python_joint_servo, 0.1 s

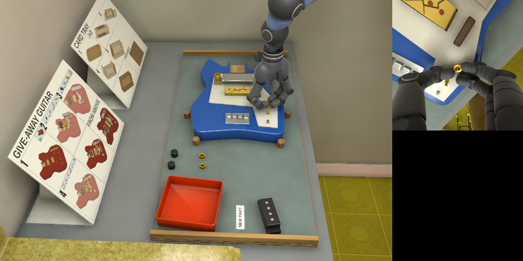R joints 123 46 -125 117 -72 16 -70, 680 -293 60, -1 0 -100, -70 -72 1, 5, tips 0 -16 158, 15 15 161, -15 7 158. Torso joints 546. Base. Camera 490 762 911, 29 -68 -67, -93 -35 -5
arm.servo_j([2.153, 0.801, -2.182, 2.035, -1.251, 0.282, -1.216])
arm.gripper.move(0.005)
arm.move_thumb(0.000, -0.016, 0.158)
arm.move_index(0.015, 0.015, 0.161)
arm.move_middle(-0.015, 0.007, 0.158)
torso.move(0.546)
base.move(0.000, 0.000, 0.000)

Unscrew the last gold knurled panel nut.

arm.servo_j([2.163, 0.803, -2.198, 2.039, -1.238, 0.283, -1.512])
arm.gripper.move(0.000)
arm.move_thumb(0.000, -0.014, 0.157)
arm.move_index(0.015, 0.012, 0.160)
